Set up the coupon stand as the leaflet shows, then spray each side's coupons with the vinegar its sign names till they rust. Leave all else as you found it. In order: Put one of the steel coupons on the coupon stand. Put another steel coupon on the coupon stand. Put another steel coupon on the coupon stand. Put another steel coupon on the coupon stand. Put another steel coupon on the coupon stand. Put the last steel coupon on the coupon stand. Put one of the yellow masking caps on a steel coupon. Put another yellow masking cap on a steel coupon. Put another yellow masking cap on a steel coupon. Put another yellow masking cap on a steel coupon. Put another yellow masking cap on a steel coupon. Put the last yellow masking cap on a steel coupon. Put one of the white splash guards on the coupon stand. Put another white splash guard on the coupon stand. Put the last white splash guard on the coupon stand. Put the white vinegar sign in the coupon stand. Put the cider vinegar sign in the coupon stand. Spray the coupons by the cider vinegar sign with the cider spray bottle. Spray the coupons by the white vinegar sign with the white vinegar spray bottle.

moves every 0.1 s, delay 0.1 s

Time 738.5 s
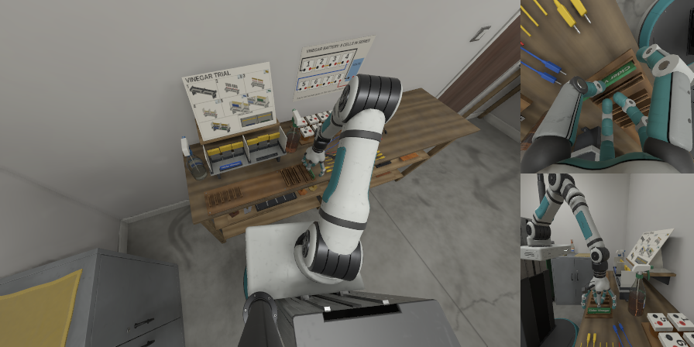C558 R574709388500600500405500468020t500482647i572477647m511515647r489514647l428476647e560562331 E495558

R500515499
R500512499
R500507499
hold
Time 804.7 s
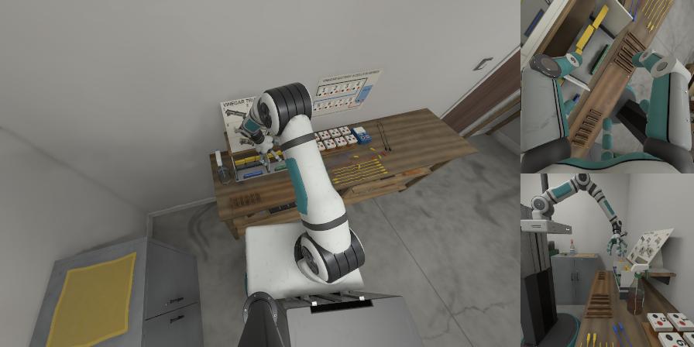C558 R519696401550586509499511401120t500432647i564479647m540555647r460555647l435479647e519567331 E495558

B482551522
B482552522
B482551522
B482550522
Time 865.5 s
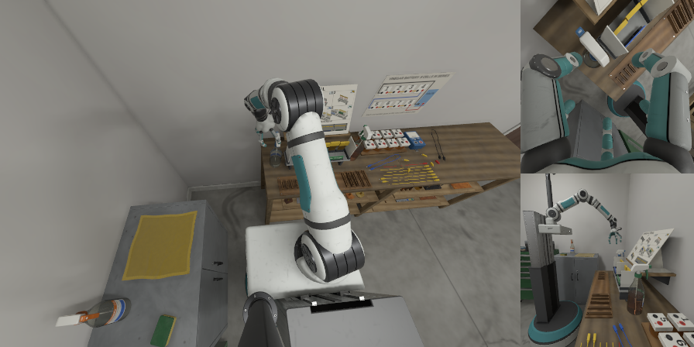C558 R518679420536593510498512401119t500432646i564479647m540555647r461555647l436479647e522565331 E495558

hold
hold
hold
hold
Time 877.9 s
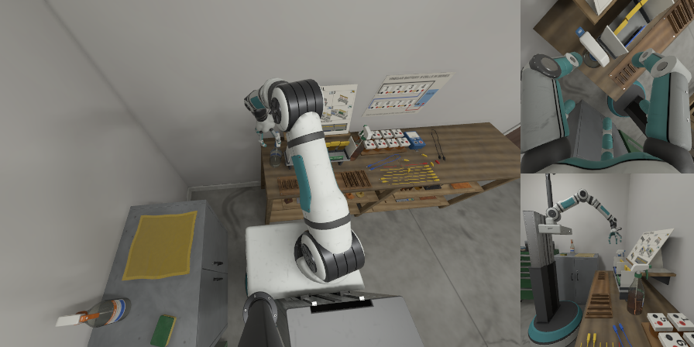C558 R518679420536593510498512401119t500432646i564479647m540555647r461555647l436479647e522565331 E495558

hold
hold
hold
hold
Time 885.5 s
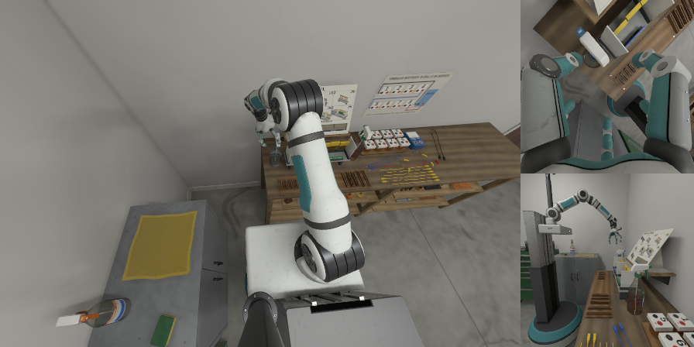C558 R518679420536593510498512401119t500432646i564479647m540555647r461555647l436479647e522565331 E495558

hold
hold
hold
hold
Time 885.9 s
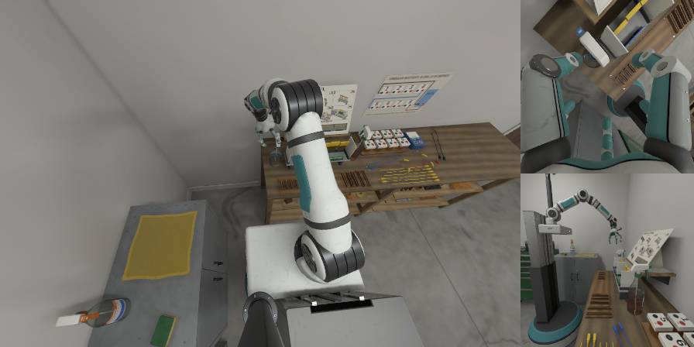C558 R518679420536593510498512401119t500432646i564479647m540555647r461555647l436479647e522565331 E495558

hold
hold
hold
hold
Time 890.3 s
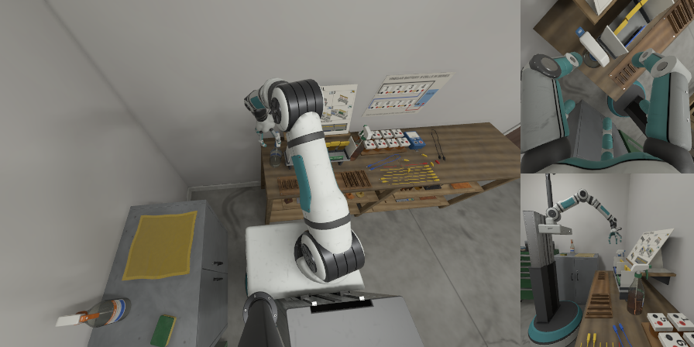C558 R517679420536593510498512401119t500432646i564479647m540555647r461555647l436479647e522565331 E495558

hold
hold
hold
hold
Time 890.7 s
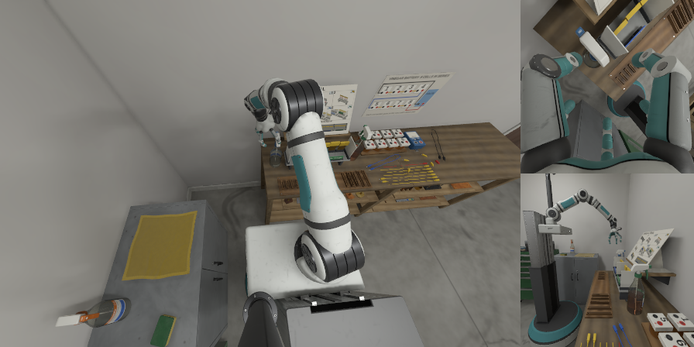C558 R518679420536593510498512401119t500432646i564479647m540555647r461555647l436479647e522565331 E495558

hold
hold
hold
hold
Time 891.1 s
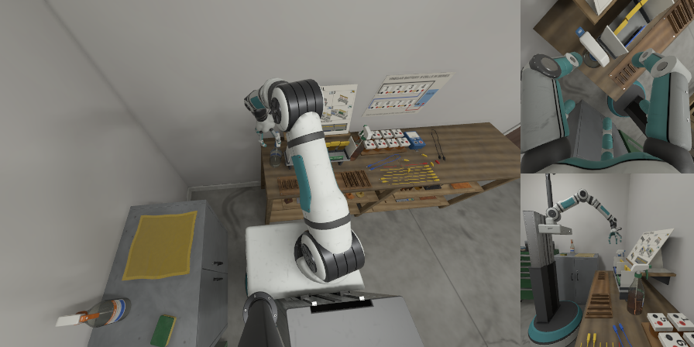C558 R518679420536593510498512401119t500432646i564479647m540555647r461555647l436479647e522565331 E495558

hold
hold
hold
hold
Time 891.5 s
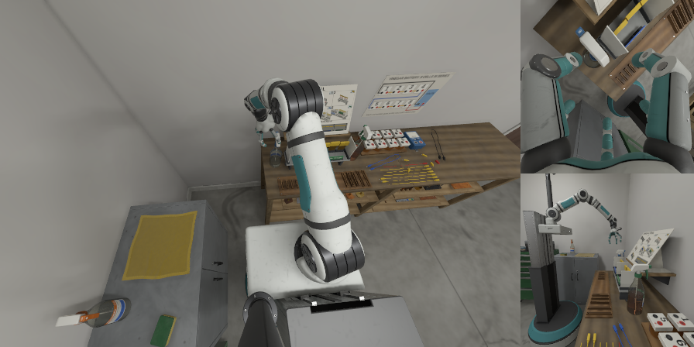C558 R517679420536593510498512401119t500432646i564479647m540555647r461555647l436479647e522565331 E495558

hold
hold
hold
hold
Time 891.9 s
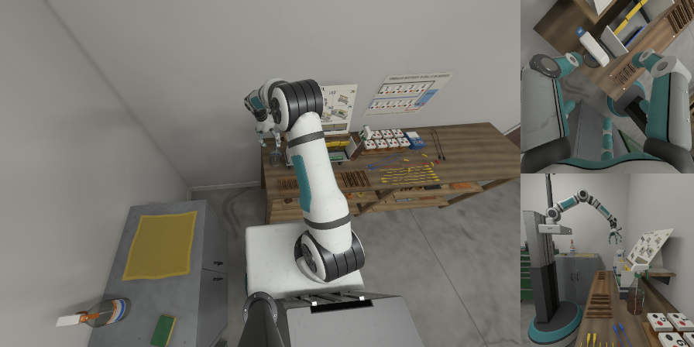C558 R517679420536593510498512401119t500432646i564479647m540555647r461555647l436479647e522565331 E495558

hold
hold
hold
hold
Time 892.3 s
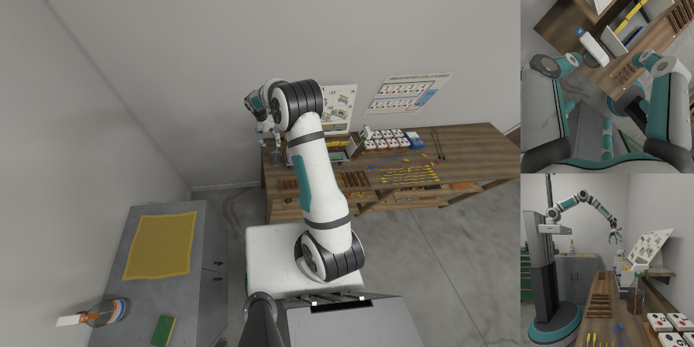C558 R518679420536593510498512401119t500432646i564479647m540555647r461555647l436479647e522565331 E495558

hold
hold
hold
hold
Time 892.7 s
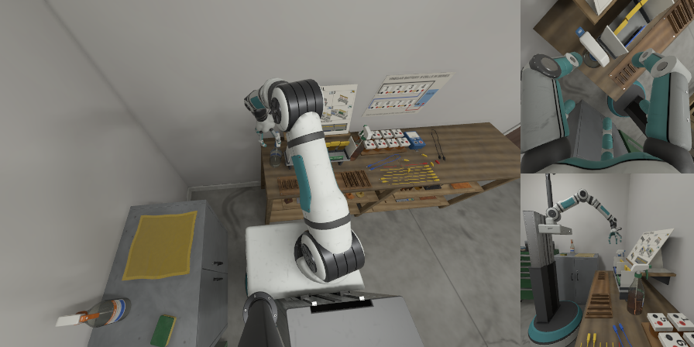C558 R518679420536593510498512401119t500432646i564479647m540555647r461555647l436479647e522565331 E495558

hold
hold
hold
hold
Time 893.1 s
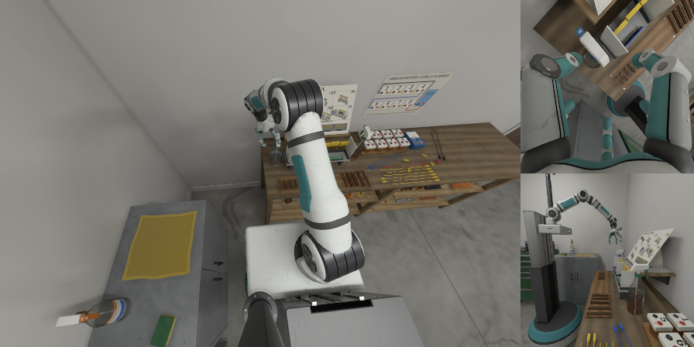C558 R518679420536593510498512401119t500432646i564479647m540555647r461555647l436479647e522565331 E495558

hold
hold
hold
hold
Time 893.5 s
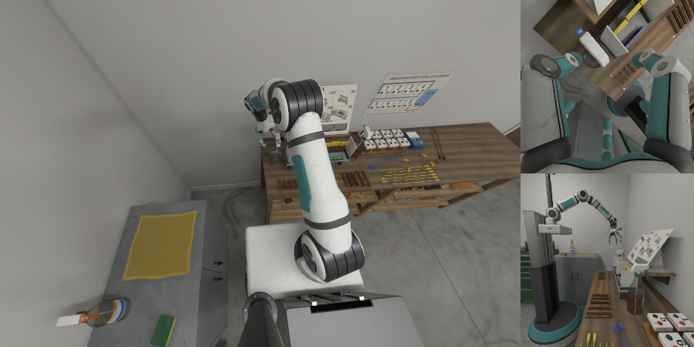C558 R518679420536593510498512401119t500432646i564479647m540555647r461555647l436479647e522565331 E495558

hold
hold
hold
hold
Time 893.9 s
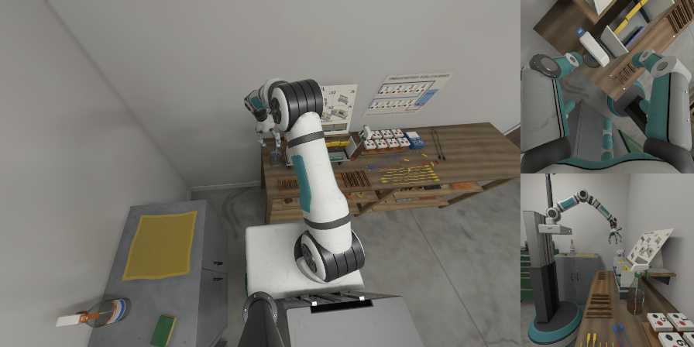C558 R518679420536593510498512401119t500432646i564479647m540555647r461555647l436479647e522565331 E495558

hold
hold
hold
hold
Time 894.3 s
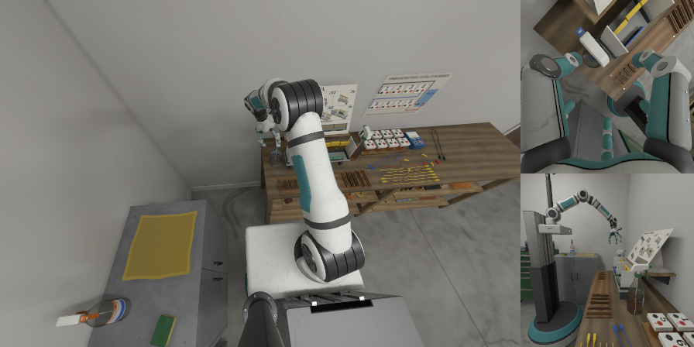C558 R518679420536593510498512401119t500432646i564479647m540555647r461555647l436479647e522565331 E495558

hold
hold
hold
hold
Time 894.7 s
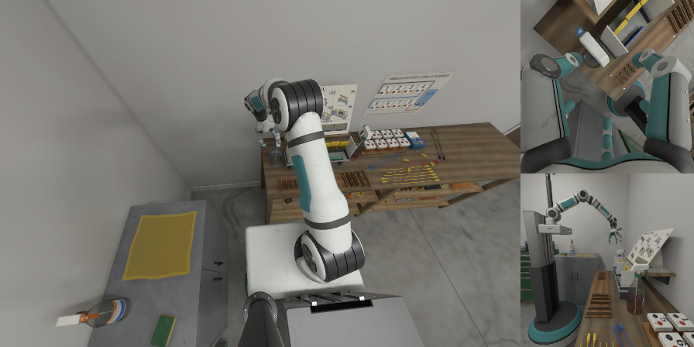C558 R518679420536593510498512401119t500432646i564479647m540555647r461555647l436479647e522565331 E495558

hold
hold
hold
R491499496
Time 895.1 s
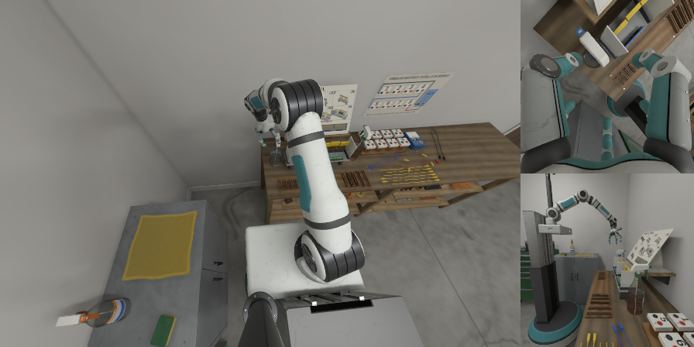C558 R518679420536593510498512401119t500432646i564479647m540555647r461555647l436479647e522565331 E495558

R479499492
R466499487
R457499484
R452498482
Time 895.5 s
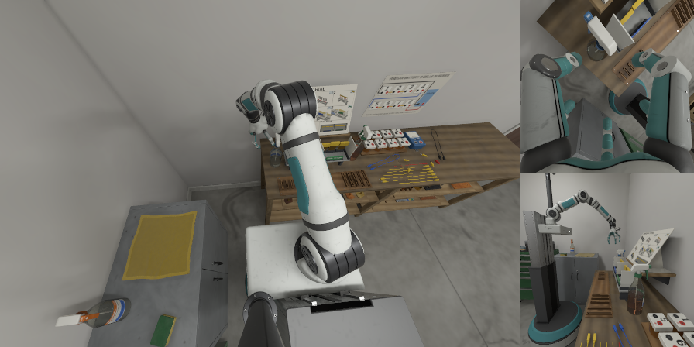C558 R509679417536593510498512401119t500432646i564479647m540555647r461555647l436479647e518566330 E495558

R452499482
R453499482
R453499482
R453499482
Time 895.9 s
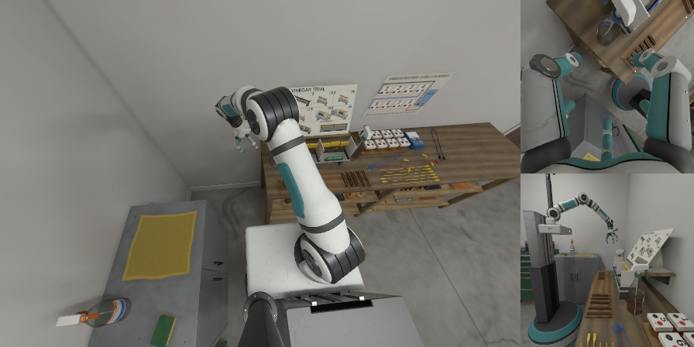C558 R485679409536593510498512401119t500432646i564479647m540555647r461555647l436479647e509568327 E495558

R455499484
R465499487
R477499491
R489499495
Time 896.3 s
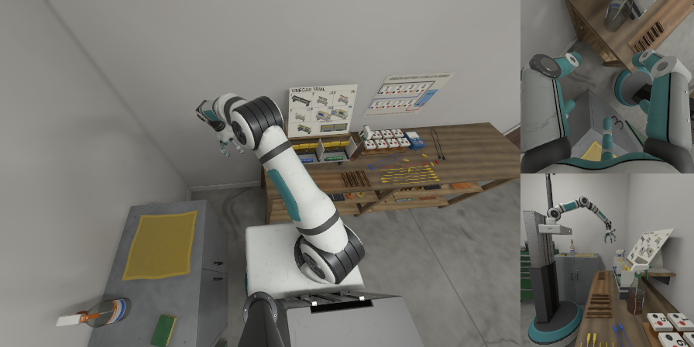C558 R468679404536593510498512401119t500432646i564479647m540555647r461555647l436479647e500572325 E495558

R496499496
hold
R501498499
hold
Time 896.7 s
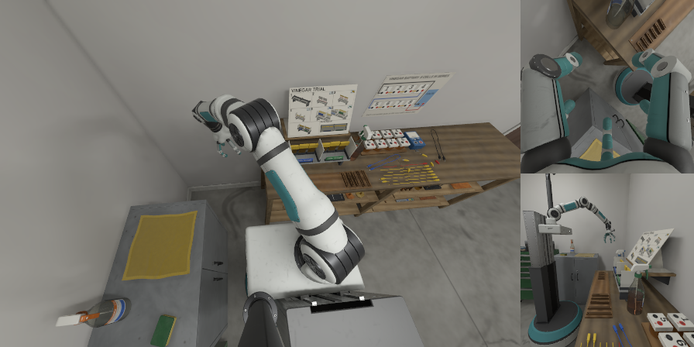C558 R465679403536593510498512401119t500432646i564479647m540555647r461555647l436479647e498573324 E495558

hold
hold
hold
hold
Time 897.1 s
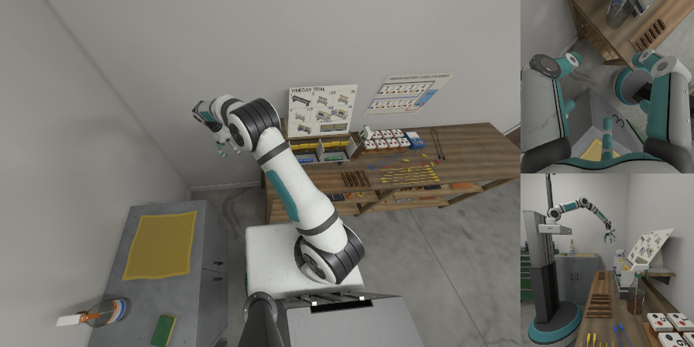C558 R465679403536593510498512401119t500432646i564479647m540555647r461555647l436479647e498573324 E495558

hold
hold
hold
hold
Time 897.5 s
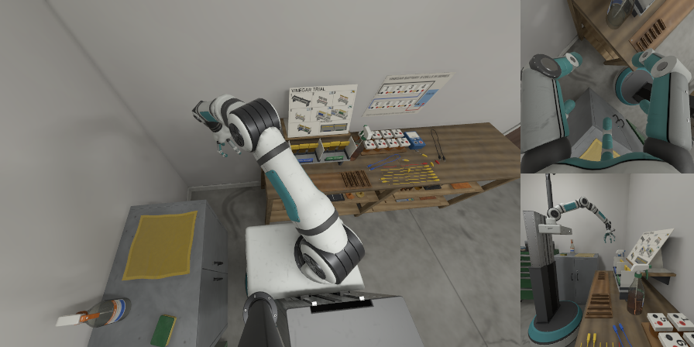C558 R465679403536593510498512401119t500432646i564479647m540555647r461555647l436479647e498573324 E495558

hold
hold
hold
hold
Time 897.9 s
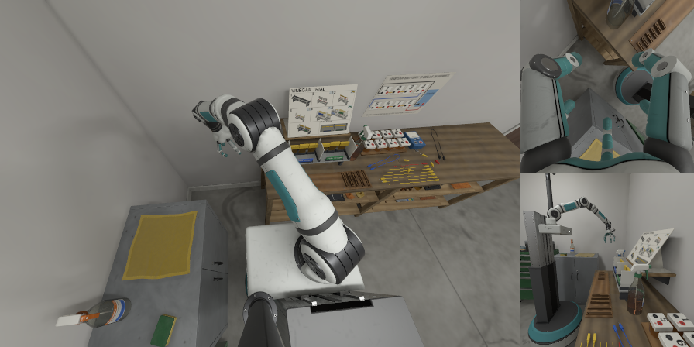C558 R465679403536593510498512401119t500432646i564479647m540555647r461555647l436479647e498573324 E495558

hold
hold
hold
hold
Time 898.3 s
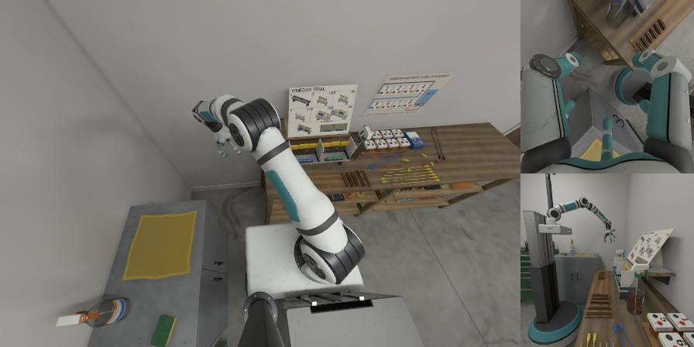C558 R465679403536593510498512401119t500432646i564479647m540555647r461555647l436479647e498573324 E495558

done
